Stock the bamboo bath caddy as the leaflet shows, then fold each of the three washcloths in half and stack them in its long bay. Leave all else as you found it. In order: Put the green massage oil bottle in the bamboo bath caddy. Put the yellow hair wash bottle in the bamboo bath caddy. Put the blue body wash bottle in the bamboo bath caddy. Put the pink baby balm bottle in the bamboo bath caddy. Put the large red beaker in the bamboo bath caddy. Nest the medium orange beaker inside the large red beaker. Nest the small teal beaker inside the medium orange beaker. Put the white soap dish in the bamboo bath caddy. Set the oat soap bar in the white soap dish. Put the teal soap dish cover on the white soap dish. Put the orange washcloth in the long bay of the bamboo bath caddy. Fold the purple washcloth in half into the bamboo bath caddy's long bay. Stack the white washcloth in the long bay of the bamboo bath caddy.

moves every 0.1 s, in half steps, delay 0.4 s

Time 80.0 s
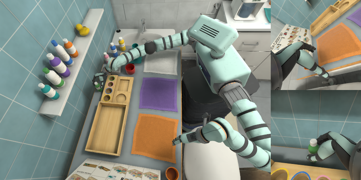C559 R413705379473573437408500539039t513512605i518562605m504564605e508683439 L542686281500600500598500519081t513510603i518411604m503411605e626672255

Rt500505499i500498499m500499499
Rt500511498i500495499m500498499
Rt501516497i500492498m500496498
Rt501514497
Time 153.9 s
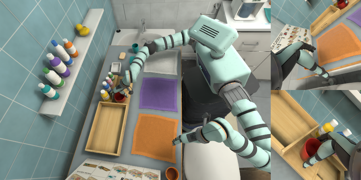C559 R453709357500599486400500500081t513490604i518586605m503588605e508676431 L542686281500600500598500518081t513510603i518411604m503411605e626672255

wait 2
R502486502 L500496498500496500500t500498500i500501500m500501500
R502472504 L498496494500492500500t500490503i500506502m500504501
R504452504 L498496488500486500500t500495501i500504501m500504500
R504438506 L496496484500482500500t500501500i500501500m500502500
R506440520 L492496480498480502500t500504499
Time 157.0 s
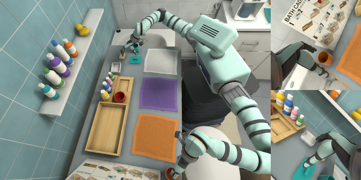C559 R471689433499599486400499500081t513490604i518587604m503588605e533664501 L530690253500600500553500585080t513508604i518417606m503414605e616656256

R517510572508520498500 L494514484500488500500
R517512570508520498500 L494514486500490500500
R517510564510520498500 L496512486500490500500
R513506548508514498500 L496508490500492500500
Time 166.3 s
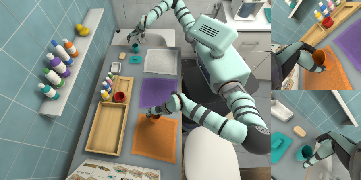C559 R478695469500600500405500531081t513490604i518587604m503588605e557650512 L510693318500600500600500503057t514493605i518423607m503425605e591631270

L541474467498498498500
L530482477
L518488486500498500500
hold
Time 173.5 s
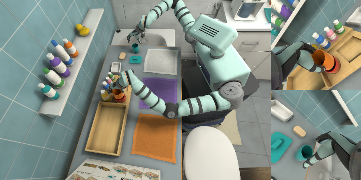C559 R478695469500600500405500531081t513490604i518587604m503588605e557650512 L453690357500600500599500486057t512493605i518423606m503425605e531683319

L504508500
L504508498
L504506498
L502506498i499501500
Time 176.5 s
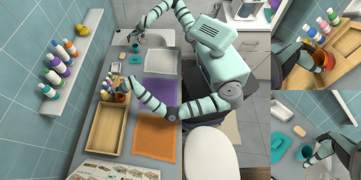C559 R478695469500600500405500531081t513490604i518587604m503588605e557650512 L454703356499600498599501486058t512494605i517423606m503425605e533692317

Li501494499
Li501498500
Li500501500
Lt500501500
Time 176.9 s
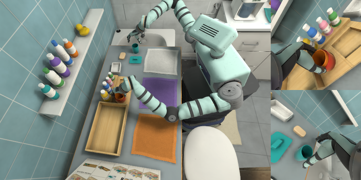C559 R478695469500600500405500531081t513490604i518587604m503588605e557650512 L454703356499600498599501486068t512499605i517418606m503420605e533692317

hold
hold
hold
hold
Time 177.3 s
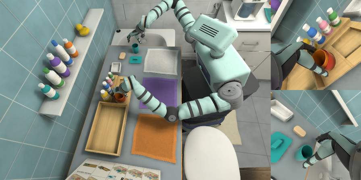C559 R478695469500600500405500531081t513490604i518587604m503588605e557650512 L454703356499600498599501486080t512506604i518413605m503415605e533692317

R502498498t500506501i500495501m500495500 L504486498
R502500498 L504472498
R502504498t500505501 L506452498
R502506496i500497501m501500500 L508436494
R502506496t500499500i500499500m500499500 L514440482
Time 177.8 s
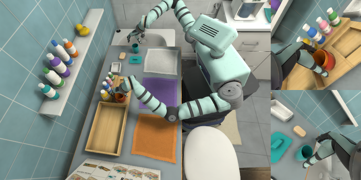C559 R478695469500600500405500531081t513490604i518587604m503588605e557650512 L454703356499600498599501486079t512507604i517418606m503415605e533692317

R502506498t500500501i500498500 L523454468500498502500
R502504498t500506501i500496500m500497500 L531472453500496500500
R502502498t500500499i500501500m500499500 L539486441500496500500
R502502498t500501500i500499500m500499500 L541492433500496500500
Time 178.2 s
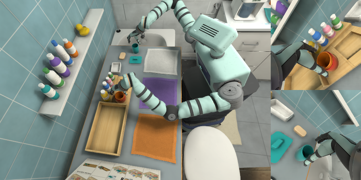C559 R478696469500600500405500531075t513496605i518583605m503584605e557650512 L455696356499600498599501486079t512507604i517418606m503415605e532687318

R502502498t500497499i500503500m500501500 L541494431500496498500
R502502500 L541494433500496498500
R504504500 L543494433500496498500
R504502500 L543492431502496498500
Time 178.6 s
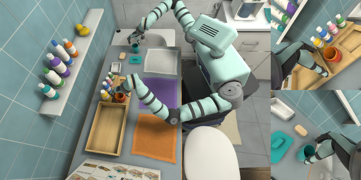C559 R478698468500600500405500531069t513499606i518580606m503582605e556651512 L461688346498600498599502488079t512507604i517418606m503415605e533688310

R502502500t500499500 L541494431502494498500e529512454
R502502498 L541494433e529512456
R502504498 L541494433500496498500e533508455
R502502500 L541494433500496498500e535506455
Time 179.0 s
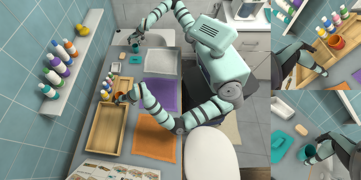C559 R478699468500600500405500531073t513497605i518582606m503582605e556651513 L468687334498600498600501491079t512507604i517418606m503415605e539691298

R502502500 L541494433500496500500e537504457
R504504500 L541494433500496500500e539504459
R504502500 L541492433500494498500e539502461
R502502500 L541494433e539502465
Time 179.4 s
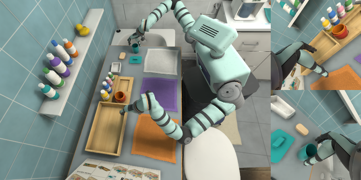C559 R478701468500600500405500531074t513496605i518583606m503583605e556652513 L477686319499600499600501494079t512507604i517418606m503415605e546693287

R502504500 L541496433500496498500e541504467
R502502500 L541494435500496500500e541504469
R502502500 L541494435502496500500e538504473
R502502500 L539494437502496498500e536502477
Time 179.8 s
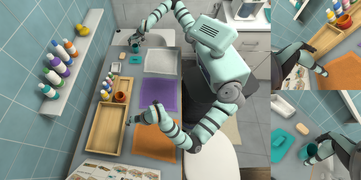C559 R478702468500600500405500531074t513496605i518583606m503583605e556652513 L486685302499600499600501498079t512507604i517418606m503415605e555694277

R502504500 L537494441500496498500e532502481
L529494456498496500500
R502500500 L518496474
L508496488
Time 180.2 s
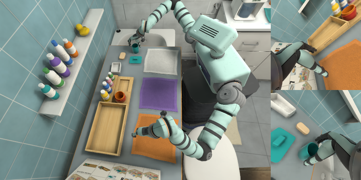C559 R478703468500600500405500531074t513496605i518583606m503583605e556652513 L494685289499600500600501500079t512507604i517418606m503415605e565695269

hold
hold
hold
hold
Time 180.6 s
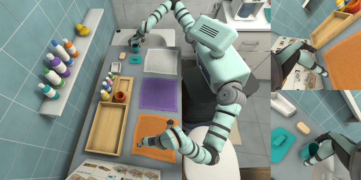C559 R478705468500600500405500531074t513496605i518583606m503583605e556652513 L500684278499600500600501503079t512507604i517418606m503415605e571695266

hold
L502498502
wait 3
Rt500504500i500496500m500495500
hold
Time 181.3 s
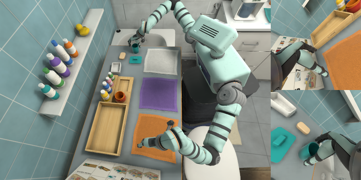C559 R478705468500600500405500531074t513496605i518583606m503583605e556652513 L501684277500600500600500503079t512507604i517418606m503415605e571695265

Rt500504500m500495500
Rt500504500i500497500m500495500
Rt500504500i500497500m500495500
Rt500504500m500495500
Rt500504500i500497500m500495500
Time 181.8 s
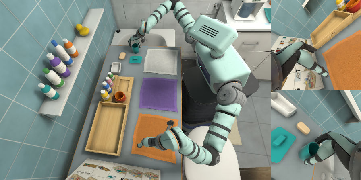C559 R478705468500600500405500531067t513499605i518579606m503579605e556652513 L500684277500600500600500503079t512507604i517418606m503415605e571695265

Rt500504500i500497500m500495500
Rm500495500
Rt500504500i500497500m500495500
Ri500497500m500495500
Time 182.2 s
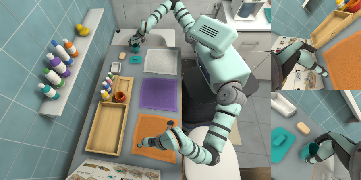C559 R478705468500600500405500531059t513503605i518576606m504573605e556652513 L500684277500600500600500503079t512507604i517418606m503415605e571695265

Rt500499500i500497500m500500499
Ri500497500m500501500
Ri500496500
hold
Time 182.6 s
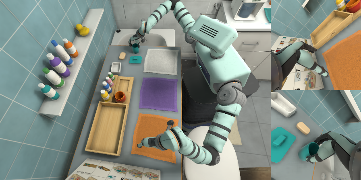C559 R478705468500600500405500531051t513506605i518573606m504568605e556652513 L500684277500600500600500503079t512507604i517418606m503415605e571695265

Ri500496500
Ri500495500
Ri500494500
Rt500503500i500498500m500499500
Rt500509500i500497499m500497499
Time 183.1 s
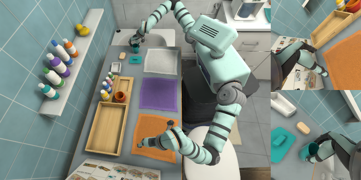C559 R478705468500600500405500531050t513505605i518568606m503569605e556652513 L500684277500600500600500503079t512507604i517418606m503415605e571695265

Rt500515499i500494498m500495499
Rt501515499i500492498
Rt501514499i500490499m500495500
Rt501514499m500494499
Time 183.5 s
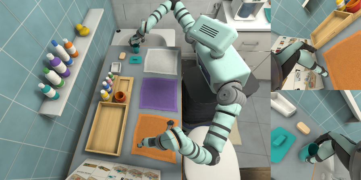C559 R478705468500600500405500531050t513505605i518565606m503568605e556652513 L500684277500600500600500503079t512507604i517418606m503415605e571695265

hold
Ri499490498
hold
hold
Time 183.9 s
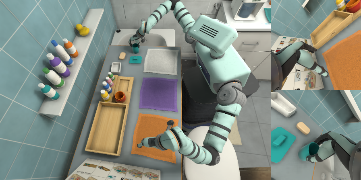C559 R478705468500600500405500531046t513508605i518566605m503567605e556652513 L500684277500600500600500503079t512507604i517418606m503415605e571695265

hold
hold
hold
hold
R502488498
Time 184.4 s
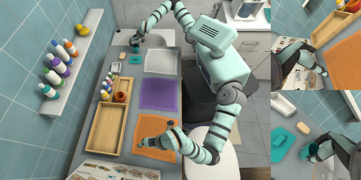C559 R478705468500600500405500531046t513507605i518565605m503566605e556652513 L500684277500600500600500503079t512507604i517418606m503415605e571695265

R500474496
R498456494
R494444488
R492448474500498500500
R491458460500496500500
R489472448500492500500
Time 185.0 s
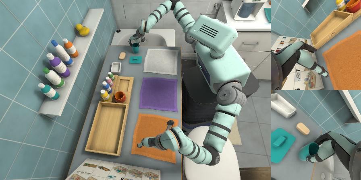C559 R478702468500600500405500531046t513507605i518565605m503566605e555652513 L500684277500600500600500503079t512507604i517418606m503415605e571695265

R487482436500490500500
R487486432500490500500
R489486432500490500500
R489486434500490502500
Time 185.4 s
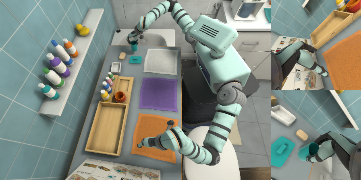C559 R476693464500600500405500530046t513507605i518565605m503566605e550655511 L501684277500600499600500503079t512507604i517418606m503415605e571695265

R489486434500490502500
R487486432500492500500
R487486432500490500500
R487486434500490502500
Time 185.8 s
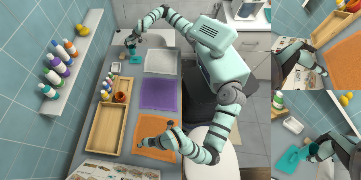C559 R472689448500600500402500522046t513507605i518565605m503566605e537661504 L500684277500600499600500503079t512507604i517418606m503415605e571695265

R489486434498490502500
R489488432498490500500
R489490434500492500500
R489492434500494500500
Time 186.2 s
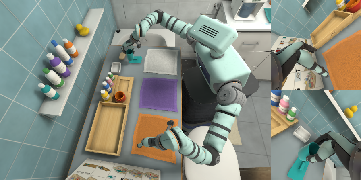C559 R469687433500600500401500515046t513507605i518565605m503566605e526663493 L500684277500600499600500503079t512507604i517418606m503415605e571695265

R491492432498494502500
R491494434498492502500
R489494434500492502500
R489494434500494500500
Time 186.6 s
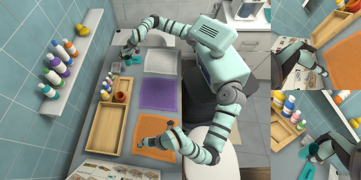C559 R466685418500600500400500508046t513507605i518565605m503566605e517664482 L501684277500600499600500503079t512507604i517418606m503415605e571695265

R489494432500494500500
R491494432498492502500
R491494434498492502500
R489492434498494502500
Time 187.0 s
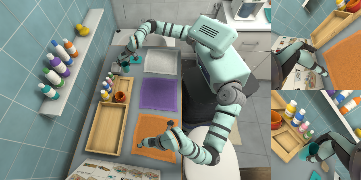C559 R463684404500600500400500503046t513507605i518565605m503566605e511664469 L500684277500600500600500503079t512507604i517418606m503415605e571695265

R489494434500494502500
R491494434500492502500
R491494434498492500500
R489492436498494500500
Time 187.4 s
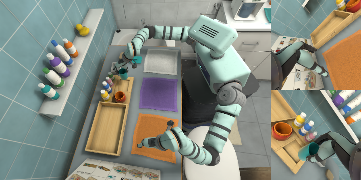C559 R460683387500600500400500497046t513507605i518565605m503566605e508663455 L500684277500600500600500503079t512507604i517418606m503415605e571695265

R489494436498494502500
R489502442498494502500
R491510450500496502500
R493512468
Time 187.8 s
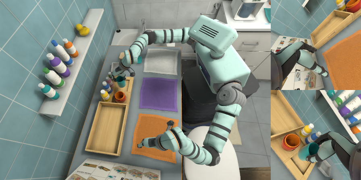C559 R457683372500600500400500492046t513507605i518565605m503566605e507662439 L501684277500600500600500503079t512507604i517418606m503415605e571695265

R494514486
hold
R502500502
hold
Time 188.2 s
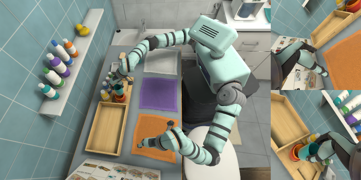C559 R454683359500600500401501489046t513507605i518565605m503566605e510662425 L501684277500600500600500503079t512507604i517418606m503415605e571695265

hold
hold
hold
hold
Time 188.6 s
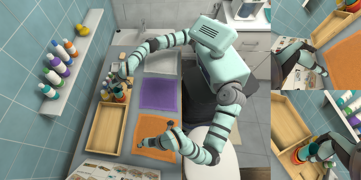C559 R453686356500600501401500488046t513507605i518565605m503566605e510662423 L500684277500600500600500503079t512507604i517418606m503415605e571695265

R504496506
hold
hold
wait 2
R504498504
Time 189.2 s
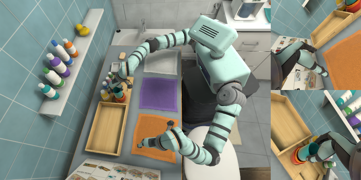C559 R453686356500600500401500488046t513507605i518565605m503566605e510662423 L501684277500600500600500503079t512507604i517418606m503415605e571695265

R504502504
R504504504
R504506504
R504508504
R504508504
R502506502
R502506502
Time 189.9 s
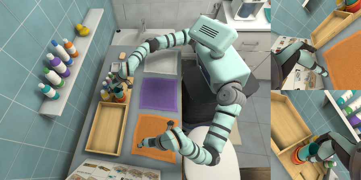C559 R453687356500600500401500488046t513507605i518565605m503566605e510663423 L501684277500600500600500503079t512507604i517418606m503415605e571695265

R504506502
R504508504
R504508504
R502506502
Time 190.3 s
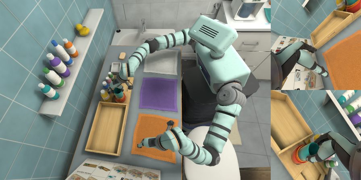C559 R453689356500600501401500488046t513507605i518565605m503566605e510665424 L501684277500600500600500503079t512507604i517418606m503415605e571695265

R502506502
R502508504
R502508504
R504508504
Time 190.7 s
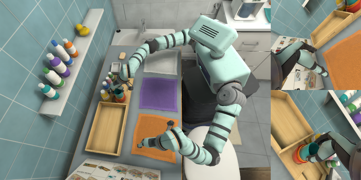C559 R453692356500600500401500488046t513507605i518565605m503566605e510666425 L501684277500600500600500503079t512507604i517418606m503415605e571695265

R504508502
R502506502
R502506502
R504508504
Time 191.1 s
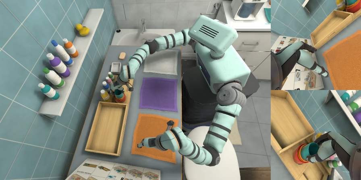C559 R453694356500600500401500488046t513507605i518565605m503566605e509667425 L501684277500600500600500503079t512507604i517418606m503415605e571695265

R504508504
R502506502
R502506502
R504508504
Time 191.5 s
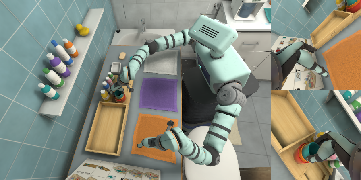C559 R453696356500600501401500488046t513507605i518565605m503566605e509669425 L501684277500600500600500503079t512507604i517418606m503415605e571695265

R504508504
R502504502
R502502502
hold
